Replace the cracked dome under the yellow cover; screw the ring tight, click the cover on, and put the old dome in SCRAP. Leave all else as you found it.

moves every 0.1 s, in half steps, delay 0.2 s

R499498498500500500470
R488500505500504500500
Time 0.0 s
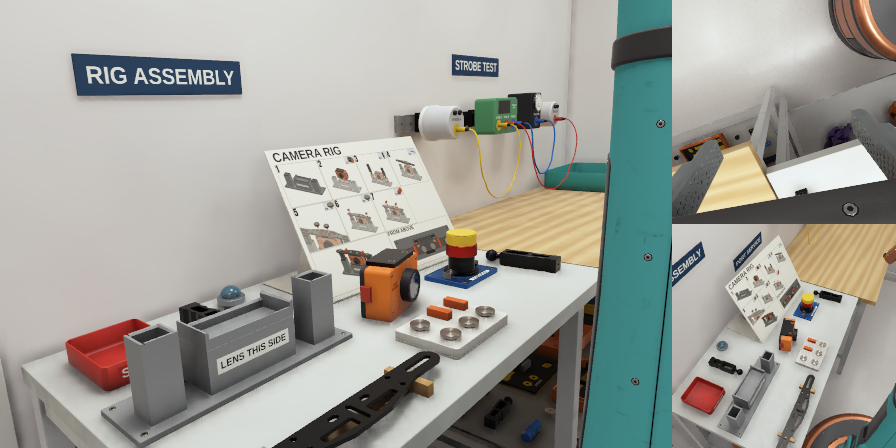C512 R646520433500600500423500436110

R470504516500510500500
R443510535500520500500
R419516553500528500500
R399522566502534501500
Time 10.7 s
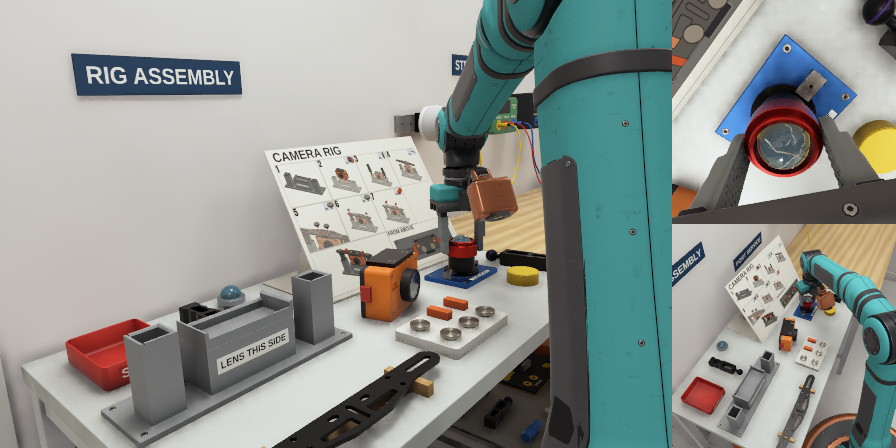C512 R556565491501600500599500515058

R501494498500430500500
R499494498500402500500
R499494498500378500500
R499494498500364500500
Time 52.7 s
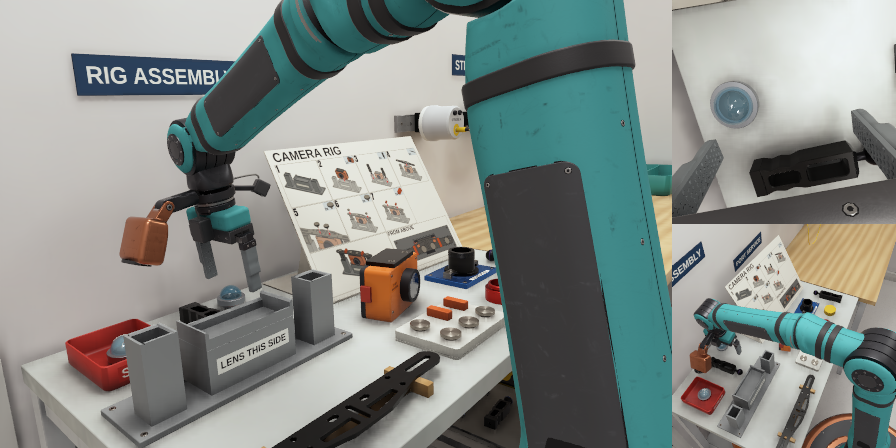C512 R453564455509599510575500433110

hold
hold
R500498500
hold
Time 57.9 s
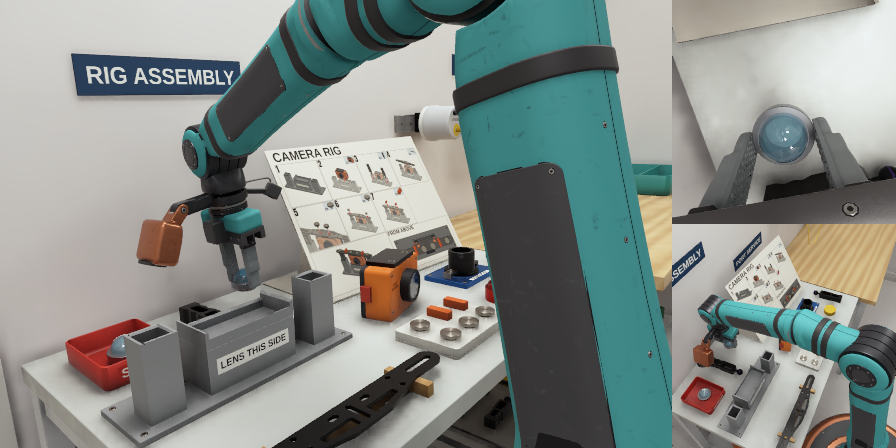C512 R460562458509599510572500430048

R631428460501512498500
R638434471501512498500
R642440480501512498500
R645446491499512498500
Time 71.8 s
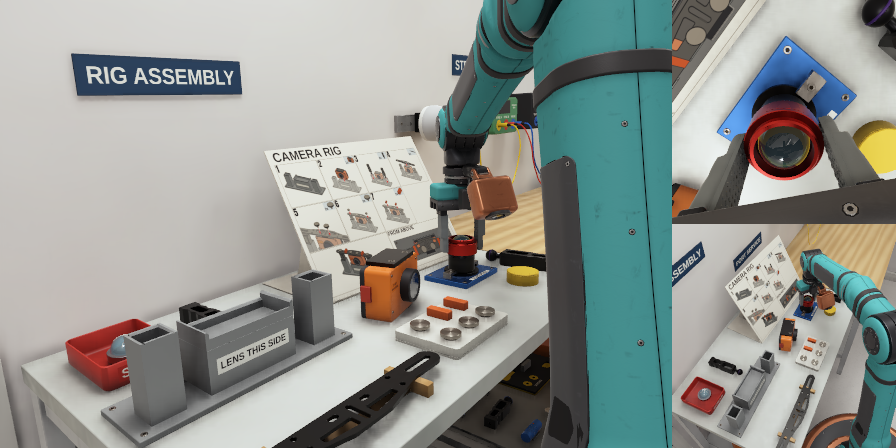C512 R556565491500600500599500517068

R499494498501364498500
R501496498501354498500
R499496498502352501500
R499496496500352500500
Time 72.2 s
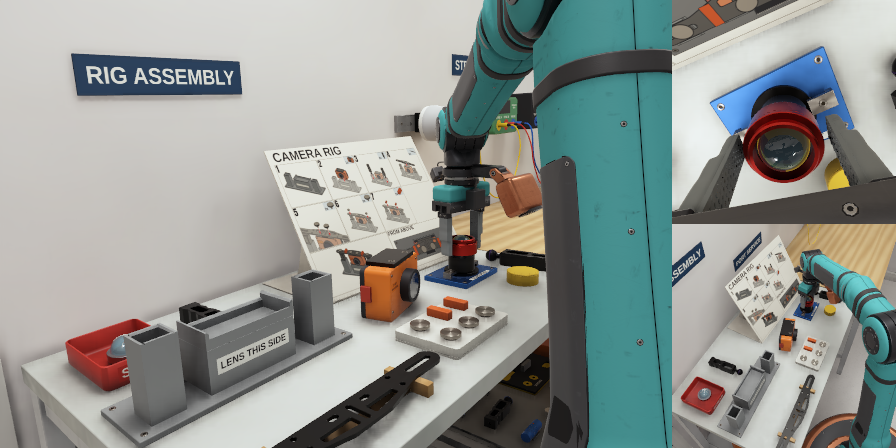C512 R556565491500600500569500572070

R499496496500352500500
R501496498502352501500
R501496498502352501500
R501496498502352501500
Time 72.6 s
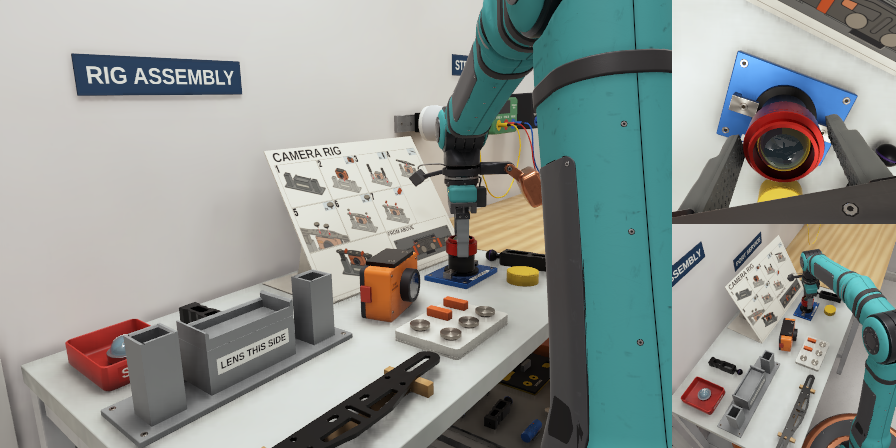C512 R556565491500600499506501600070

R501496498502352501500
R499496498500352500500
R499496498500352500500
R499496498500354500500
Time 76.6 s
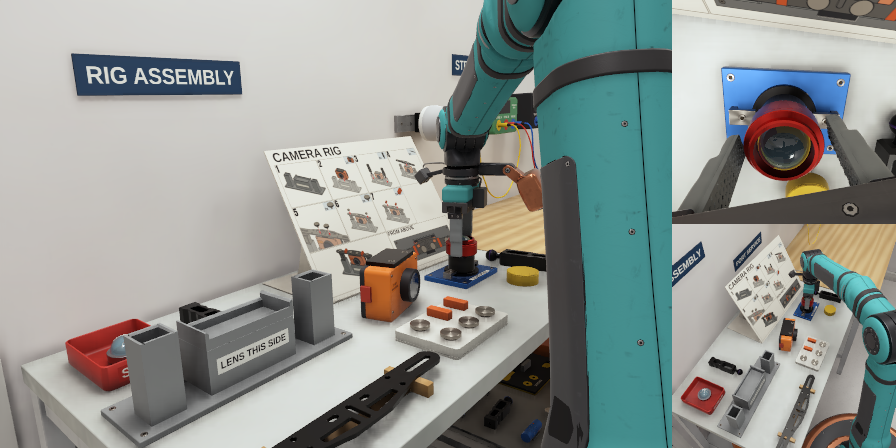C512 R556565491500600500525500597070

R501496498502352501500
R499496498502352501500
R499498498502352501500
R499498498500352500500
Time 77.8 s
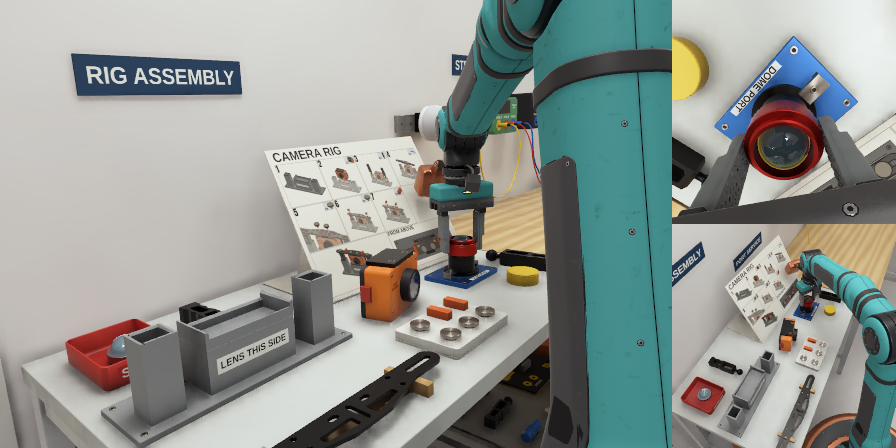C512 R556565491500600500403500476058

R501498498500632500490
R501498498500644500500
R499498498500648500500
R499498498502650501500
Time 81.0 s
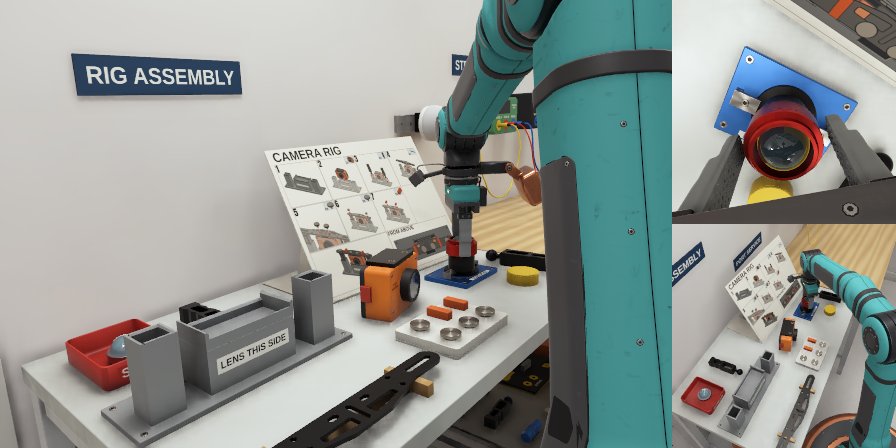C512 R556565491500600499495501600070

R499496496502352501500
R499496498502352501500
R501496498500352500500
R501496498500354500500
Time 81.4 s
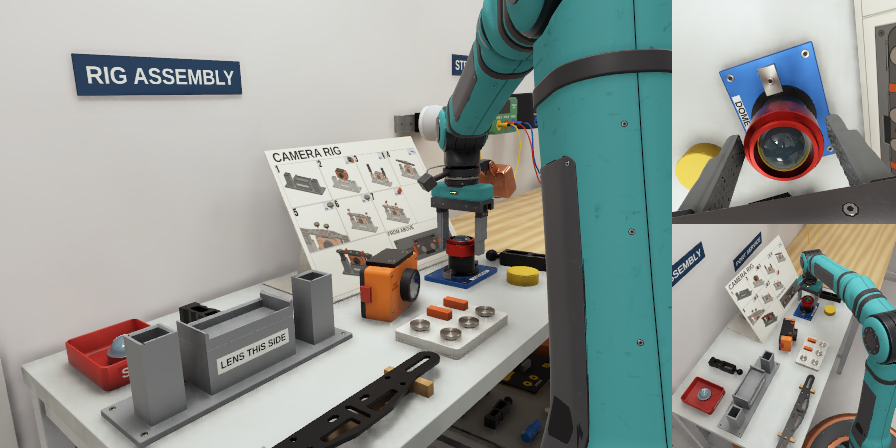C512 R556565491500600500418500558070

R501496498500364500500
R501498498502386501460
R501498498502436501460
R501498498502492501460
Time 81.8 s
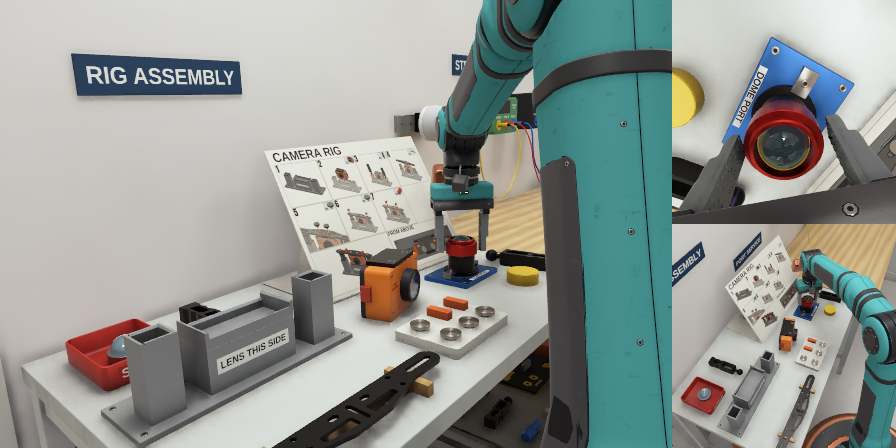C512 R556565491500600500401500486064

R501498498500556500490
R499498498500604500490
R499498498500634500490
R499498498500646500500
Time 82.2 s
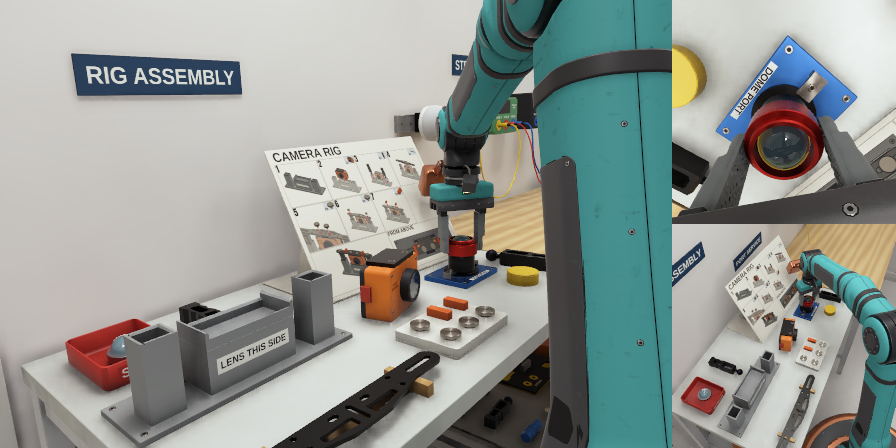C512 R556565491500600500400500498058

R499498498500648500500
R499498498500648500500
R499498498500648500500
R499498498500648500500
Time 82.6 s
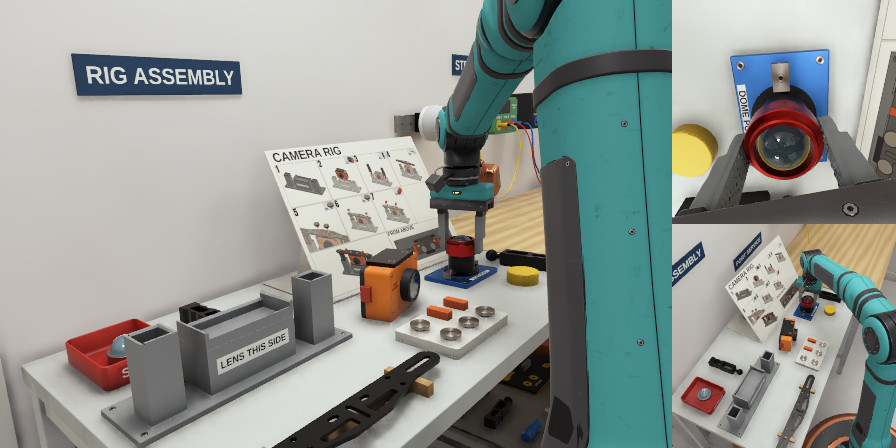C512 R556565491500600500422500563058

R499498498500650500500
R499498498500650500500
R499498498500650500500
R499498498500648500500
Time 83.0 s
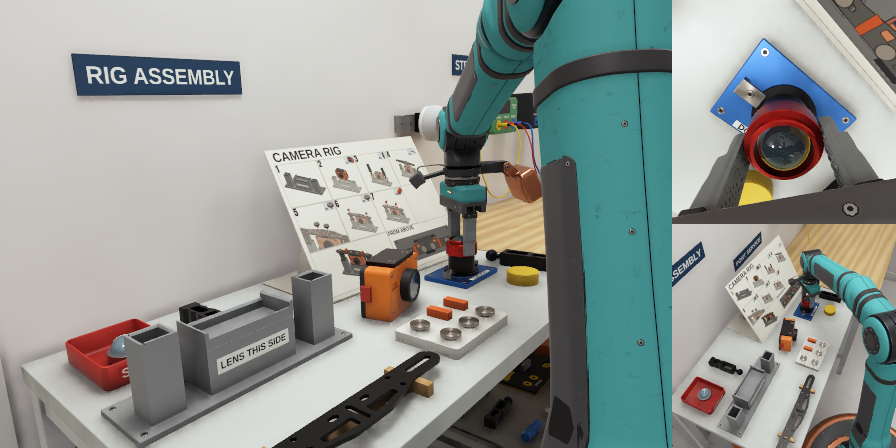C512 R556565491500600500502500600058

R499498498500648500500
R499498498500648500500
R499498498500640500500
R499498498500626500500
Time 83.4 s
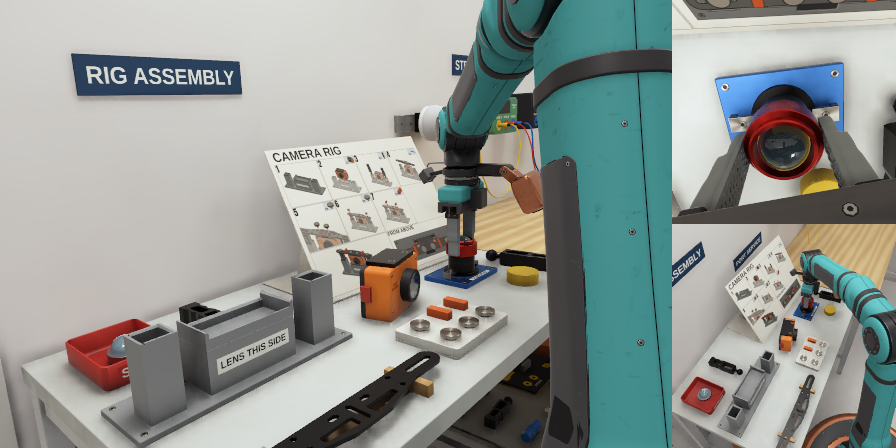C512 R556565491500600500567500574058

R501498498500588500500
hold
R501498498500520500500
hold
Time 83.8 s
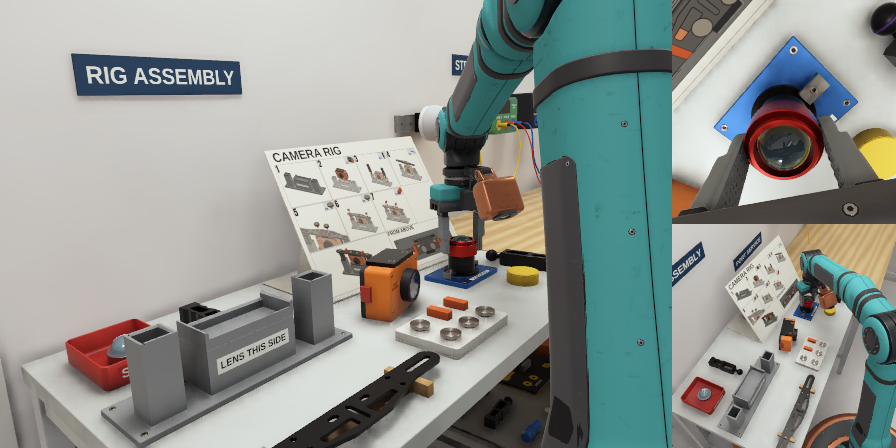C512 R556565491500600500598500518058

hold
hold
R499498498500478500512
R499498498500450500500
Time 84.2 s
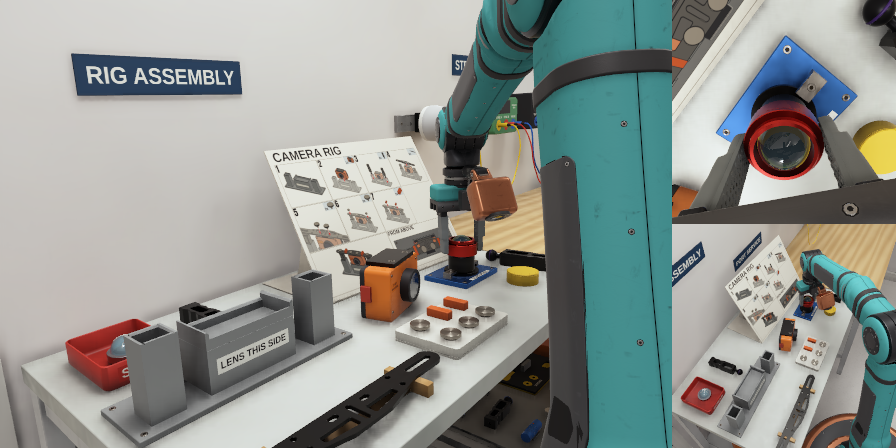C512 R556565491500600500599500515058

R499498498500412500500
R501496498502384501500
R501496498502364501500
R501496498502356501500
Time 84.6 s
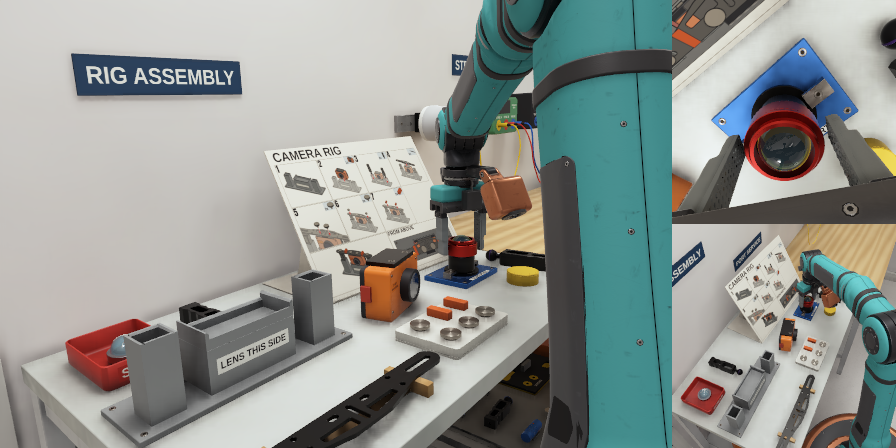C512 R556565491500600499591500542070

R499496498501352498500
R499498498501352498500
R499498498501352498500
R501498498500352500500
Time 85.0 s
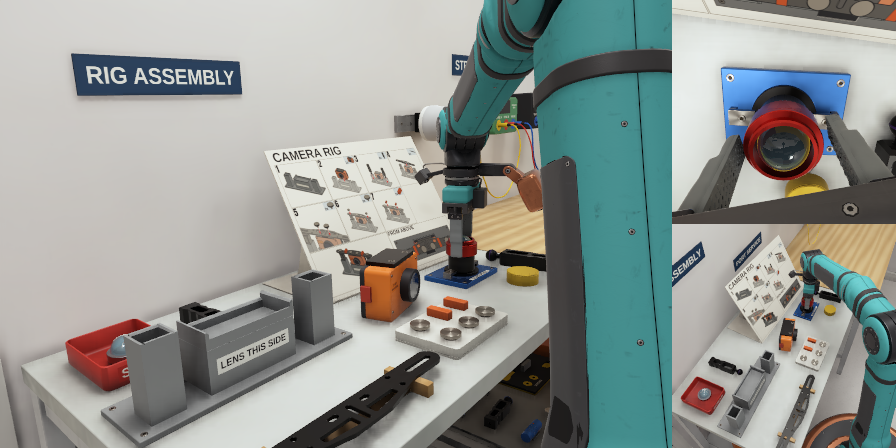C512 R556565491500600500525500597070

R501496498500352500500
R501496498502352501500
R499496498502352501500
R499496496502352501500
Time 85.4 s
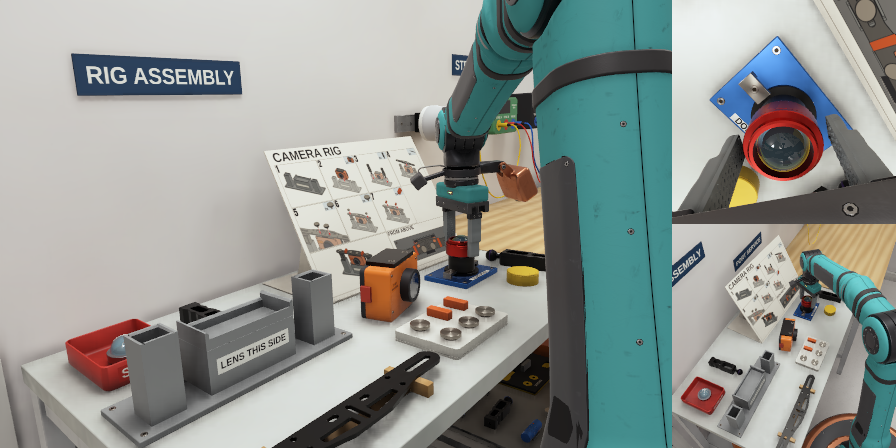C512 R556565491500600499456501590070

R499496496500352500500
R501496498500354500500
R501496498500366500500
R501498498500386500460
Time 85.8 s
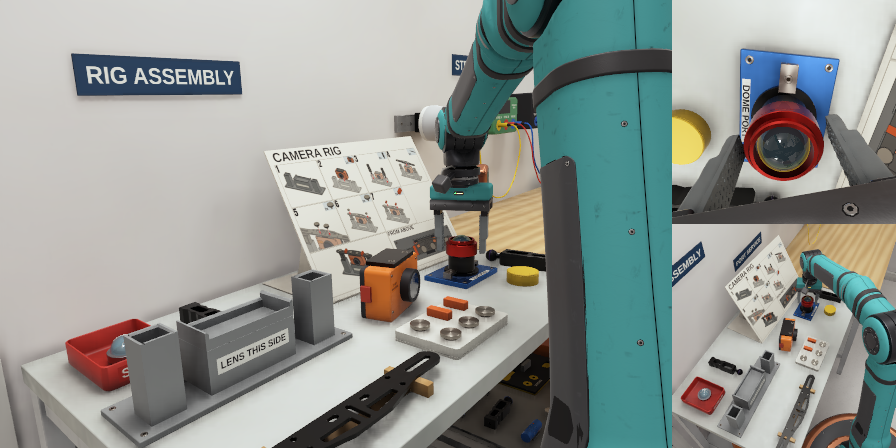C512 R556565491500600500405500530070

R501498498502436501460
R501498498501492502460
R501498498501556502490
R501498498499604502490
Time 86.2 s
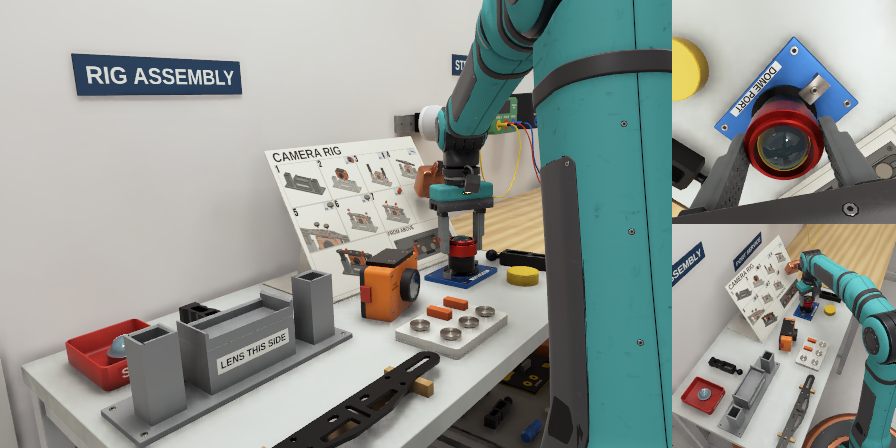C512 R556565491500600500403500476058

R499498498499632502490
R499498498500644500500
R499498498502648501500
R499498498502650501500
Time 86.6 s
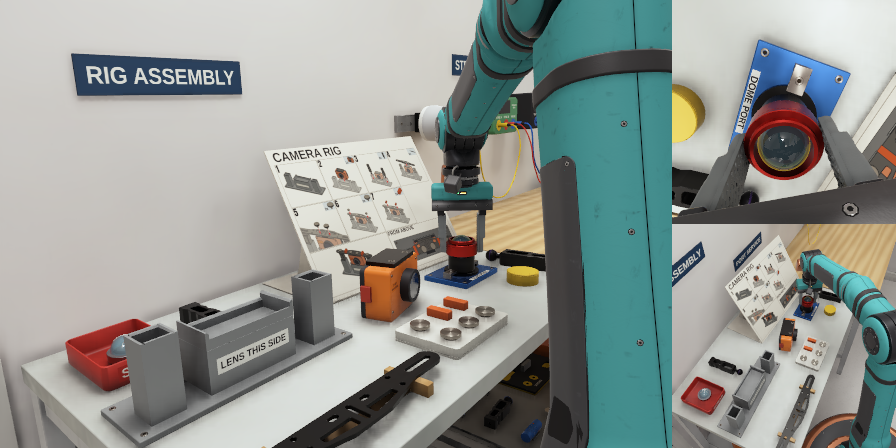C512 R556565491500600500404500527058

R499498498502650501500
R501498498502648501500
R501498498502648501500
R501498498502650501500
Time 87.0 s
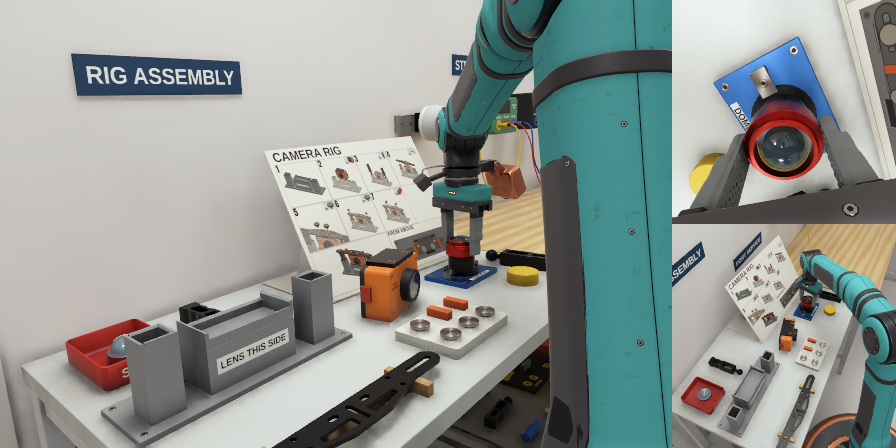C512 R556565491500600500462500593058

R499498498502650501500
R499498498502650501500
R499498498502648501500
R501498498502648501500
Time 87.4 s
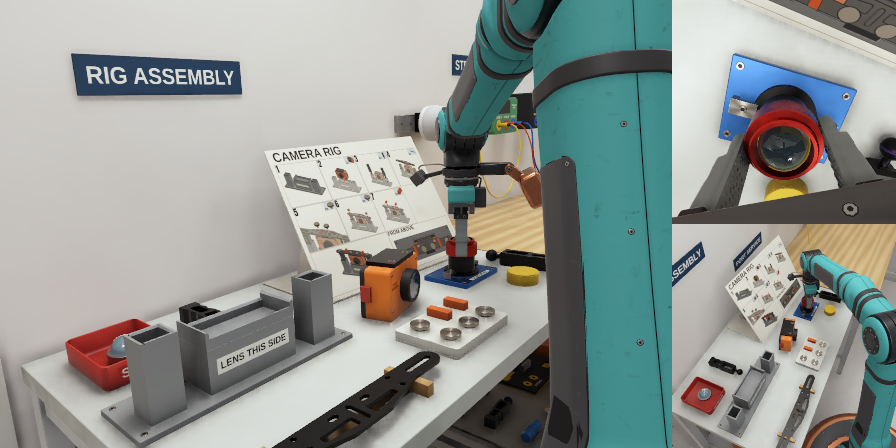C512 R556565491500600499542500591058

R501498498502640501500
R501498498502626501500
R501498498500588500500
hold
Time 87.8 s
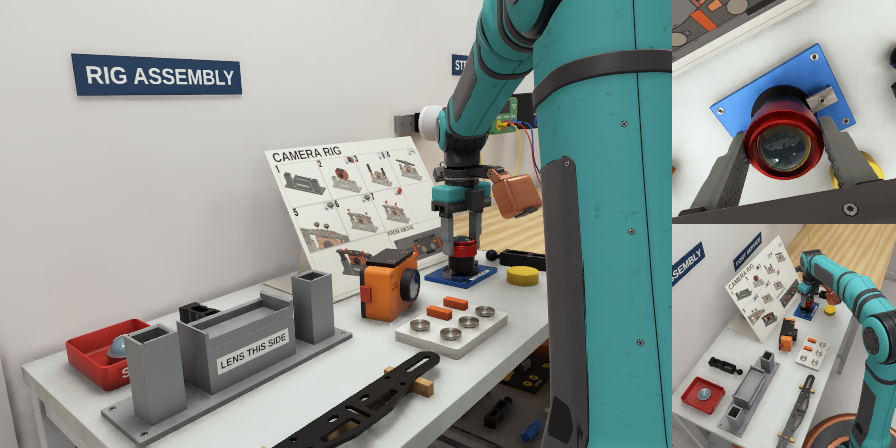C512 R556565491500600500590500544058

R501498498501520498500
hold
hold
hold
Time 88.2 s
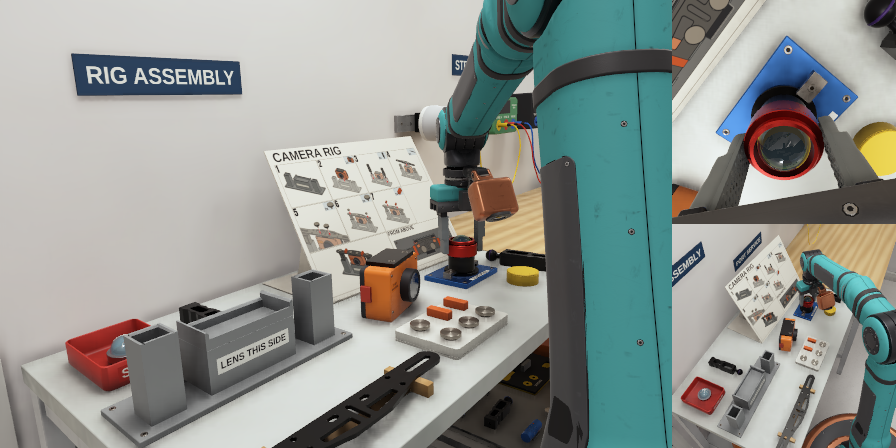C512 R556565491500600500599500515058

R501498498500476500512
R501498498500450500500
R501498498501412498500
R499498498501384498500
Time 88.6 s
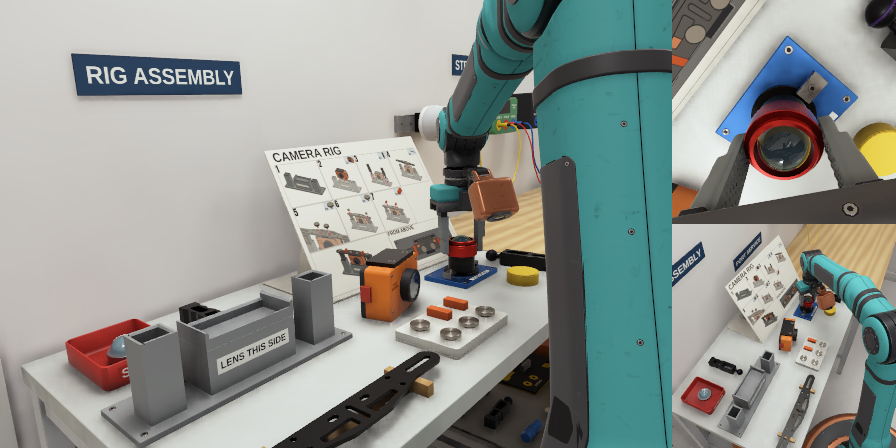C512 R556565491500600500597500524070

R499496498502364499500
R499496498500356500500
R499496498500354500500
R501496498500352500500
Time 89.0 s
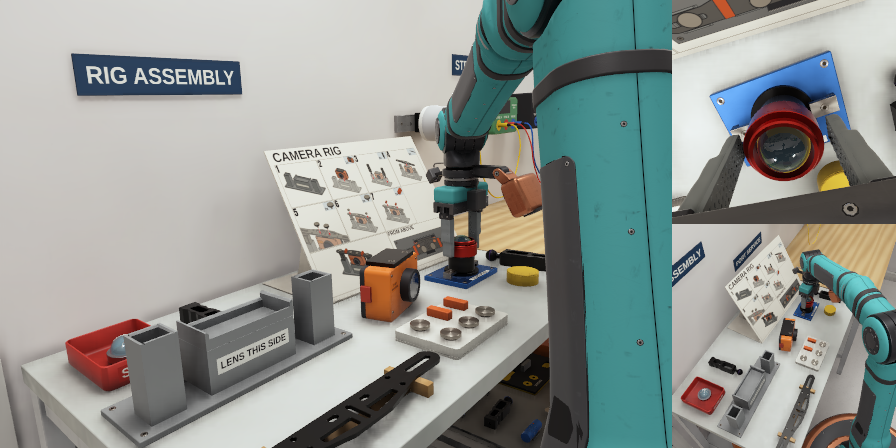C512 R556565491500600500569500573070

R501498498500352500500
R501496498502352501500
R499496498502352501500
R499496498502352501500
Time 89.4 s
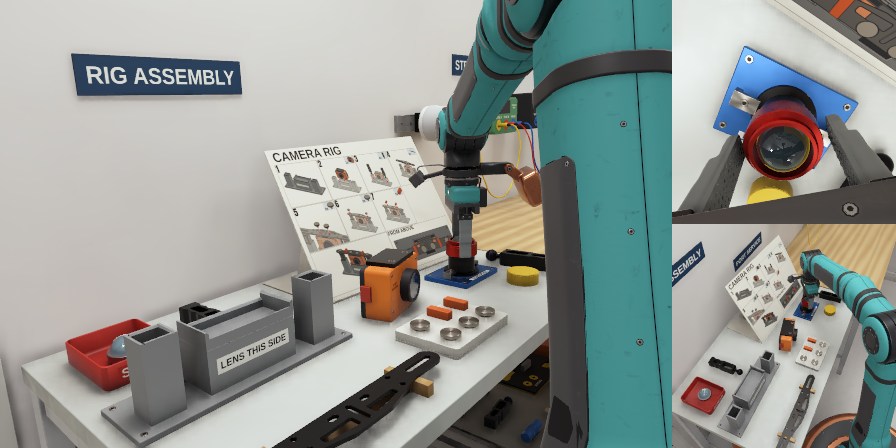C512 R556565491500600499495501600070

R499496496502352501500
R501498496500352500500
R501498496500352500500
R501496498500354500500
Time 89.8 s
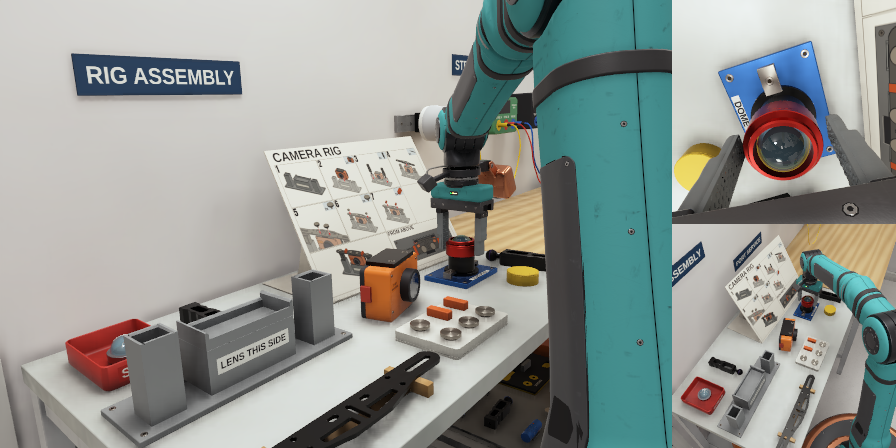C512 R556565491500600500418500557070

R499496498502366501500
R499496498502386501460
R499498498502436501460
R501498498500492500460
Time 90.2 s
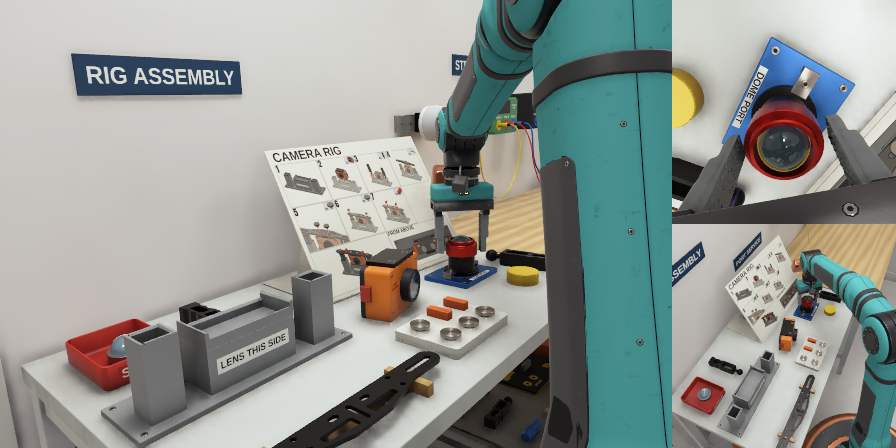C512 R556565491500600500400500494069

R501498498500556500490
R501498498500604500490
R501498498500632500490
R501498498502644501500
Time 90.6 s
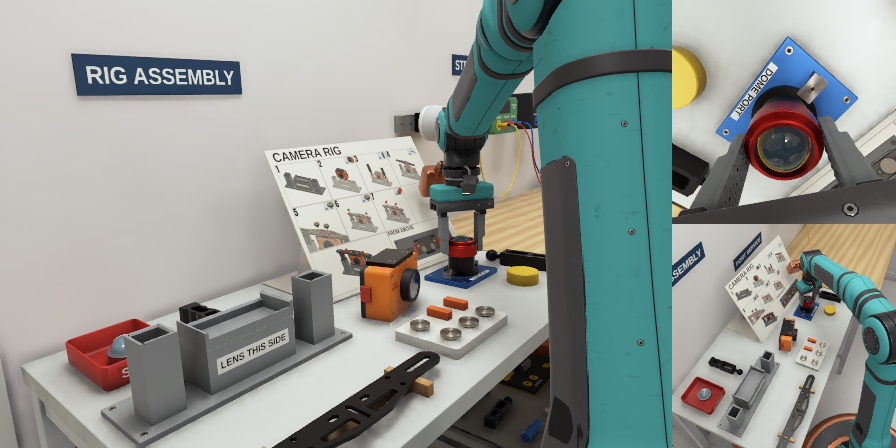C512 R556565491500600500401500490058

R501498498502648501500
R501498498502648501500
R501498498502650501500
R501498498502650501500
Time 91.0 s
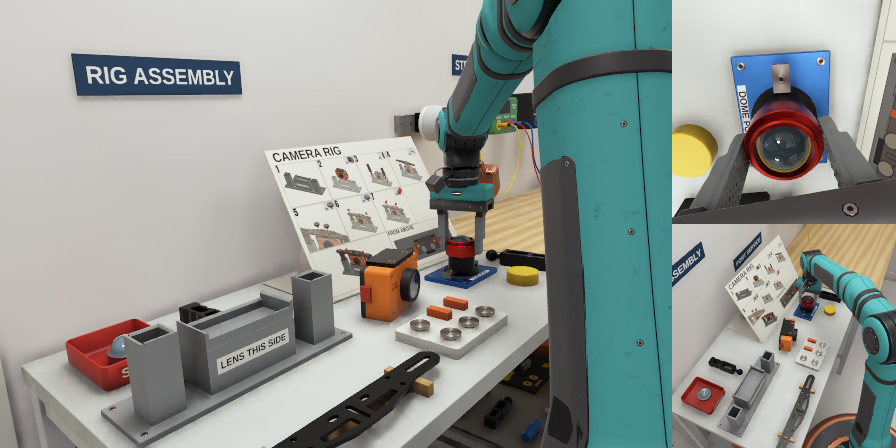C512 R556565491500600500429500570058

R501498498502650501500
R501498498502650501500
R501498498502648501500
R501498498500648500500
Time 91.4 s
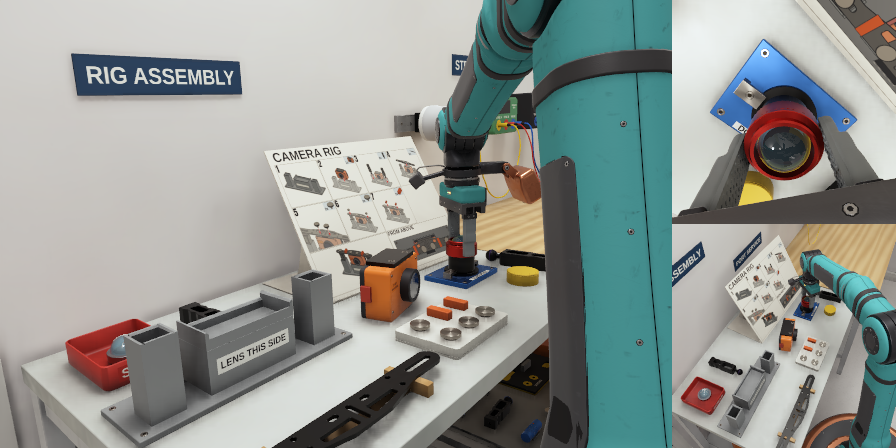C512 R556565491500600500492500600058

R501498498500648500500
R501498498500648500500
R501498498500640500500
R501498498500626500500
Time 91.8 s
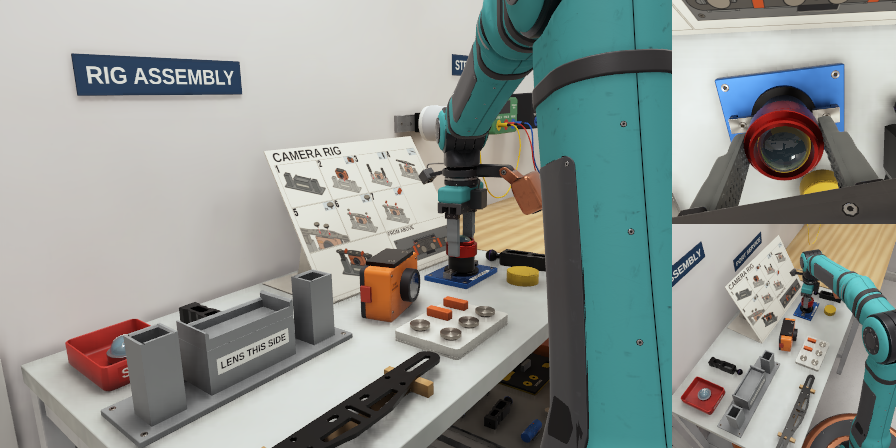C512 R556565491500600500567500574058

R501498498501588498500
R501498498500550500500
hold
hold
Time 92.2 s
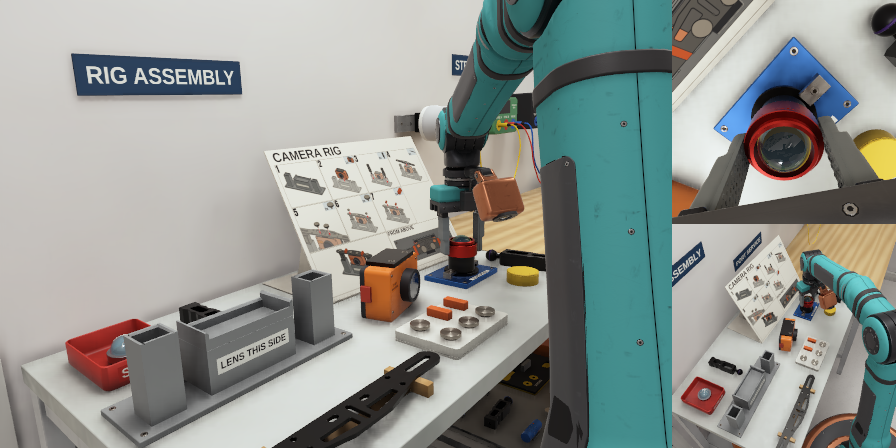C512 R556565491500600500598500520058

hold
hold
R501498498500480500512
R501498498500458500500
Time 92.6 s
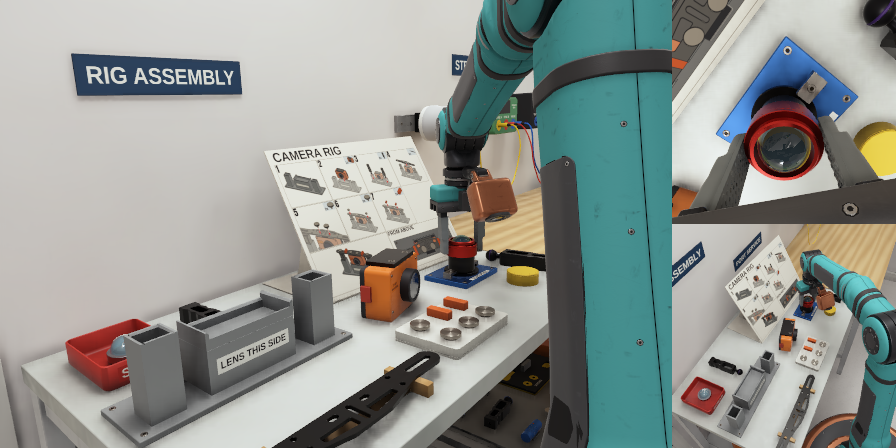C512 R556565491500600500599500515058

R499498498500426500500
R499496496501400498500
R499496496501384498500
R499496498500376500500
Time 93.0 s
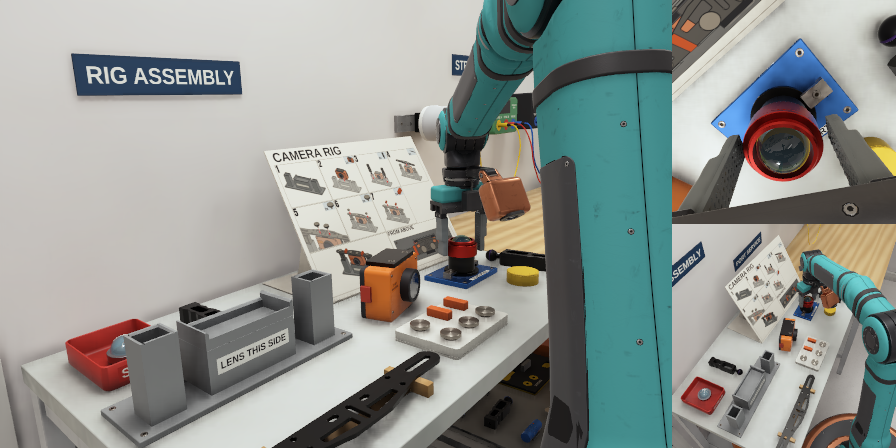C512 R556565491500600500589500545070

R499496498500374500500
R501498498500374500500
R501498498502384501500
R501496498502402501460
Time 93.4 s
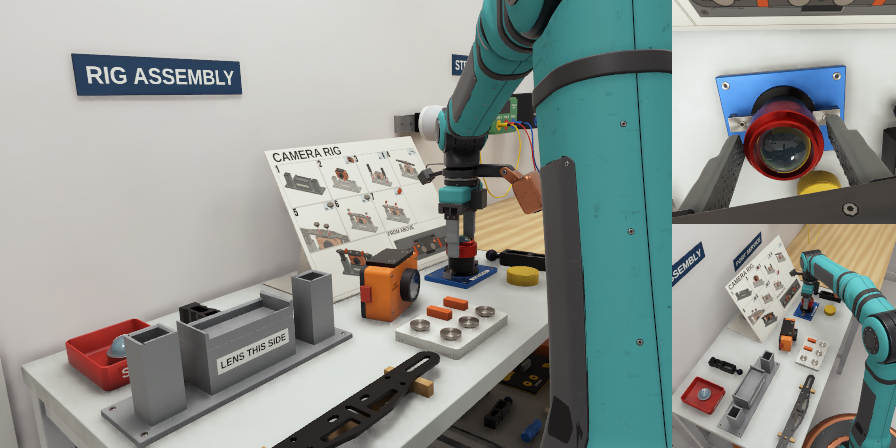C512 R556565491500600499541501591070

R499496498502448501460
R499496498501500498460
R499496498501560498490
R499496498501604498490
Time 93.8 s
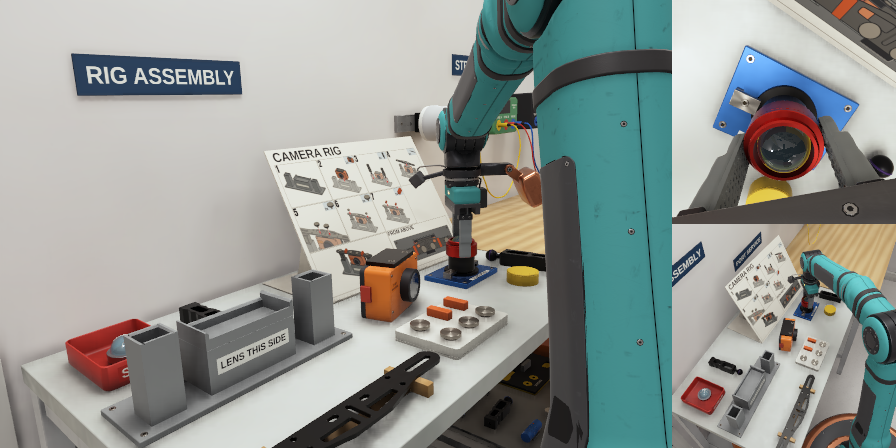C512 R556565491500600500503500600058

R499498498502632501490
R501498498502642501500
R501498498502626501500
R501498498502598501500
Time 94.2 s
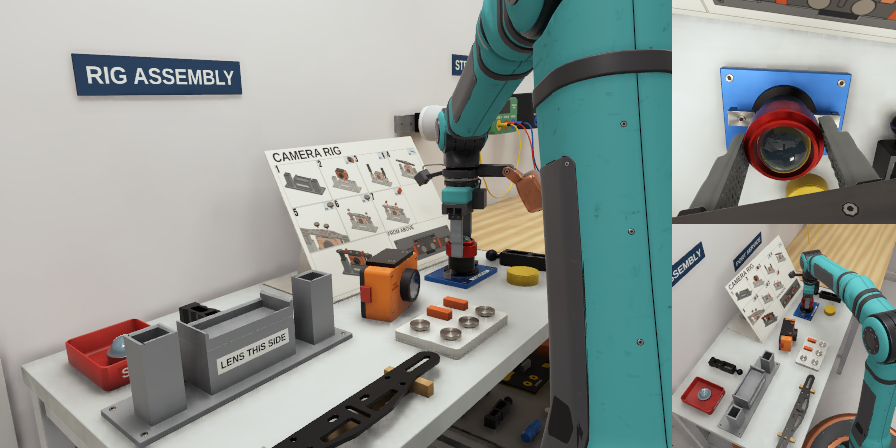C512 R556566491500600499561500579058

R501498498500564500500
hold
hold
hold
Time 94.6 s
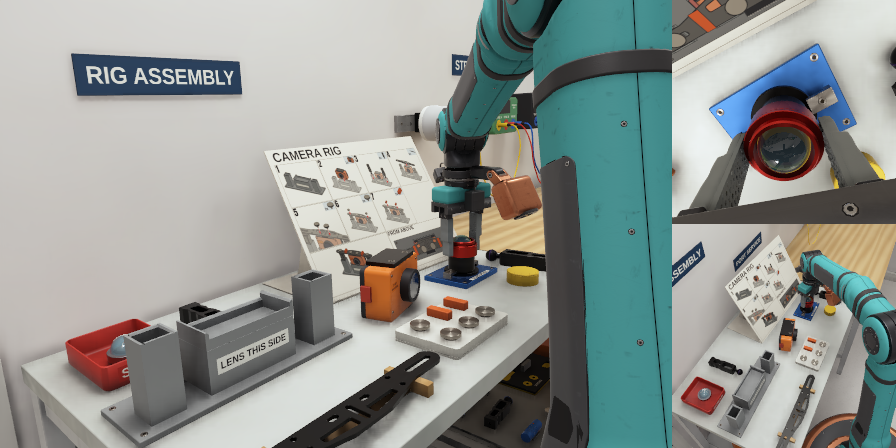C512 R556566491500600500588500548058

hold
hold
R499496498502526501500
R499496498502544501500
R501496498500556500500
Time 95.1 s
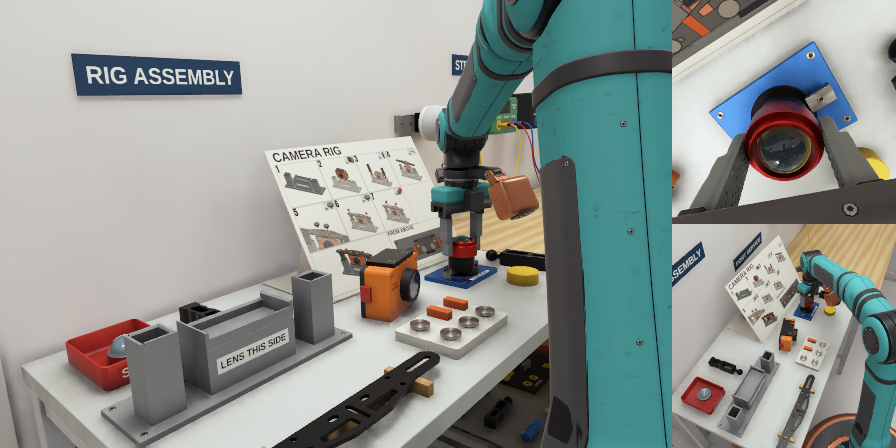C512 R556566491500600500589500545058

R501496498500554500500
R501496498500538500500
hold
hold
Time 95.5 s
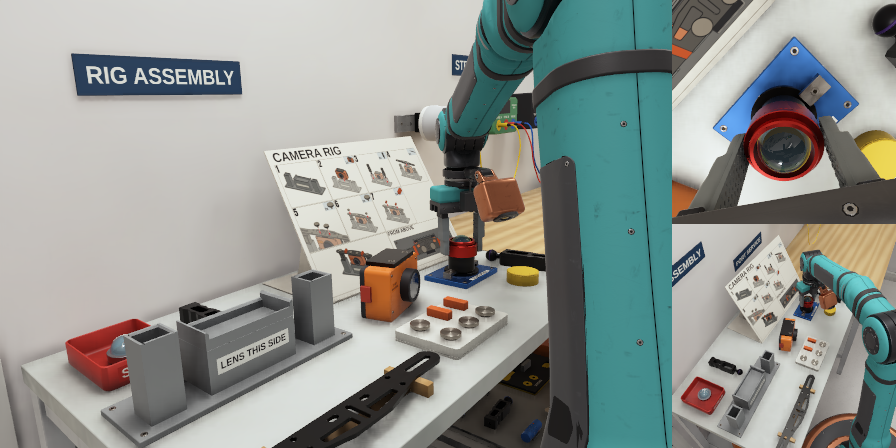C512 R556566491500600500598500521059

hold
hold
R501498498500504500519
hold
hold
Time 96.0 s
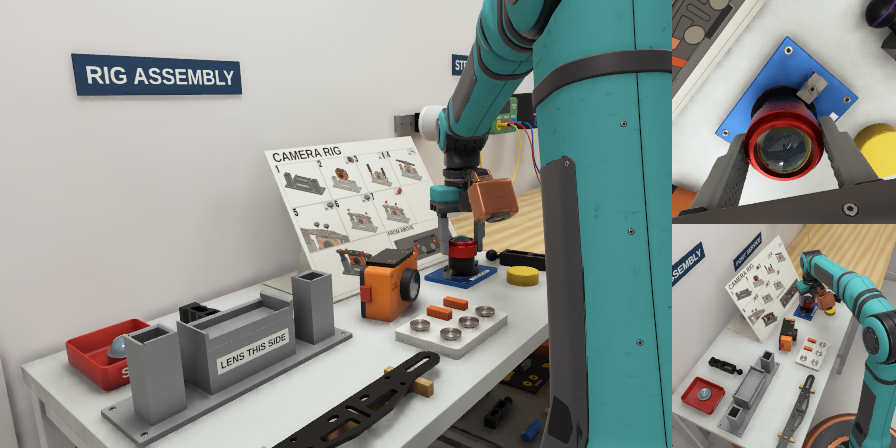C512 R556566491500600500599500516058

R499496498
R499492498
R499476498
R501452496500498500503
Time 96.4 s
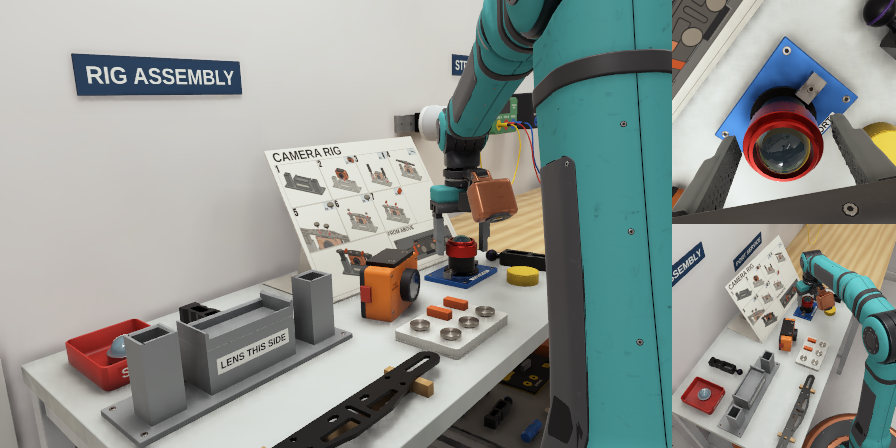C512 R556565491500600500599500515077

R506420493500490500500
R514400489500482500500
R537410482500476500500
R559442472500472500497
